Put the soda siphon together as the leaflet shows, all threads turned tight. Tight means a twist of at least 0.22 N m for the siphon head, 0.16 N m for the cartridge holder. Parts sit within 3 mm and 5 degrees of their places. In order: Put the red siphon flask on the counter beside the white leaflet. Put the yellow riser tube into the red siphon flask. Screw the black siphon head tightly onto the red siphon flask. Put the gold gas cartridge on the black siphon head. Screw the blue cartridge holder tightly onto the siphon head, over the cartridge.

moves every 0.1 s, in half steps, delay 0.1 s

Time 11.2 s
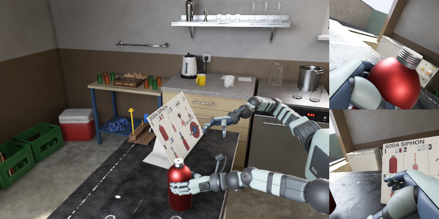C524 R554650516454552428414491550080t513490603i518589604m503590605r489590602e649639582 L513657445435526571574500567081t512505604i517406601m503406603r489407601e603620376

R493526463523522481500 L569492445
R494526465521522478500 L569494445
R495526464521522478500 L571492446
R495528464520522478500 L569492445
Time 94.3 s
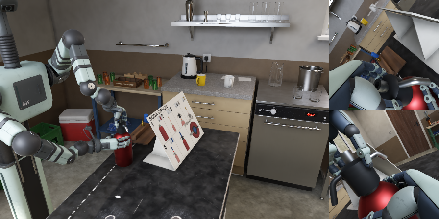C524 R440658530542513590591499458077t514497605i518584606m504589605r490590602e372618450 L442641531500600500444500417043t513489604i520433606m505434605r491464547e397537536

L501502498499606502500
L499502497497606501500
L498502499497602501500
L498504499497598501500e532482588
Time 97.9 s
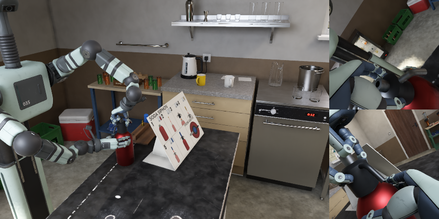C524 R440658530543513589590499457074t514500606i519584606m505589605r490590603e372618450 L442642532500600500590500455043t519490605i520434605m505436605r491464547e414553542

L496500499500528500500t487481496
L497500497502538501500t487480496
Rt496532498i498491502m499490501r501487502 L498500499502540501500t491481496i500510498
L500500500500530500500t499487498i500509499m501502500
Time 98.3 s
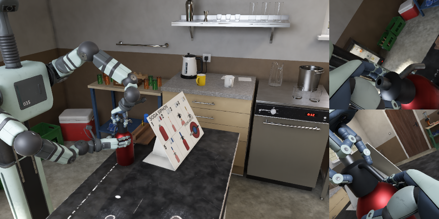C524 R441658531543513590590499457073t514500606i519584606m505589605r490590603e372618450 L442642531500600500579500439038t507485604i520433606m506437605r491464547e410554533

Lt503494500i500507499m500499500
Lt507499501i500505500m500497501
L504500506t507501501i500504500
L502500505t507502501i500503500m499499500r500501501
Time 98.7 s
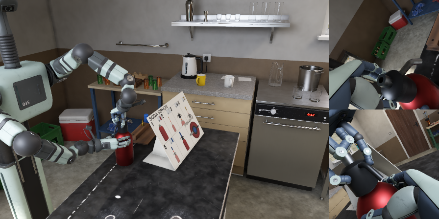C524 R440658530542513590591499458073t515501606i519584606m504589605r490589603e372618450 L441642531499600500572501431037t506484604i520433605m506436605r491464547e408554531

Lt502500501i500502500r500500501
Rt493531497i498491502 L503500503t498499500i500500499m500501500r500499500
Li500499500m501500500r500499499
Lt499499499i500499500m501499500
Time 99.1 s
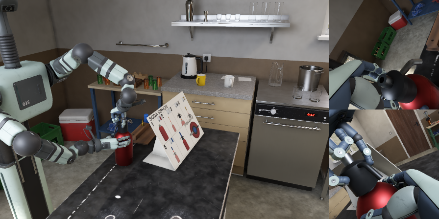C524 R440658530542513590591499458073t516501606i519584606m504589605r490589603e372618450 L441642531499600500572500431039t505486604i520433605m505436605r491463547e408554531

Lt501500500i500499501
L501498503t501501500i500499500m500498500
L499488502t502506500i500495500m500494500r500501501
Rt492532497m501490501r501488502 L499474502t506511500i500491499m500491500r500502504
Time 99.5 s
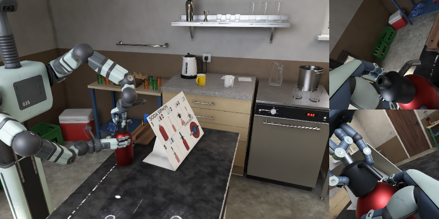C524 R440658530542513590591499458073t515500606i519583606m504589605r490589603e372618449 L442641531500600500573500431042t504486604i520430606m506434605r491463547e408554532

L499460502t508514500i500490500m500489500r500502505
L499452502t505512501i500490500m499489500r500502506
L499454502t503511501i500490500m499489500
L499462502t501509500m499489500r500500503
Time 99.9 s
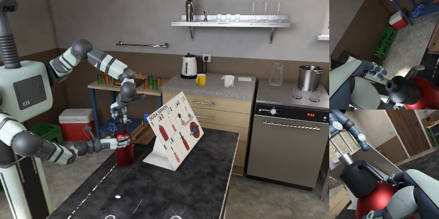C524 R440658530541513590591500458073t514500605i518583606m505588605r490589603e372618449 L442633532500600500573500431070t511502604i520418605m506421605r491466553e407548535

L500476500i500496499m500493500r500500502
Li500499500
hold
Li500501500
